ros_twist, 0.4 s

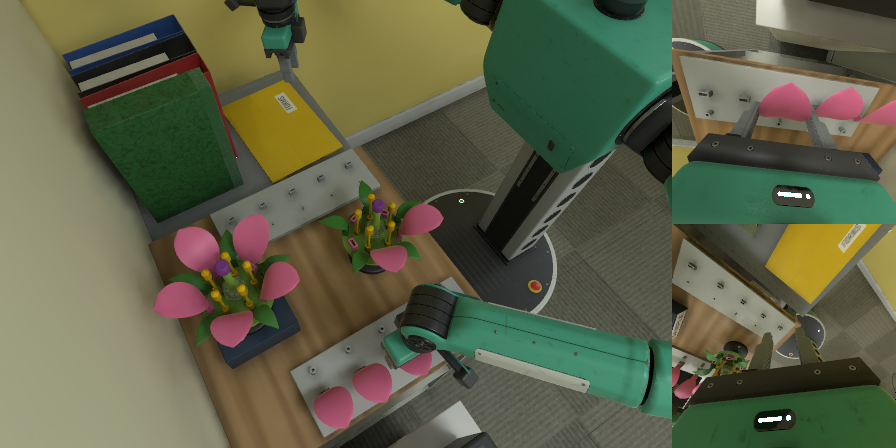R 518 -340 1087, -8 4 -100, -63 -77 2, 34. L 596 251 917, 0 0 -100, 100 -2 0, 68. Base. Camera 799 349 1716, -24 -43 -87, -87 50 -1

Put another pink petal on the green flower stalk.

right_twist: {linear: {x: -0.001, y: 0.001, z: 0.001}, angular: {x: 0.00, y: 0.00, z: 0.00}}
right_gripper: {position: 0.034}
left_twist: {linear: {x: -0.001, y: -0.043, z: 0.248}, angular: {x: 0.01, y: 0.00, z: -0.79}}
left_gripper: {position: 0.058}
cmd_vel: {linear: {x: 0.000, y: 0.000}, angular: {z: 0.000}}
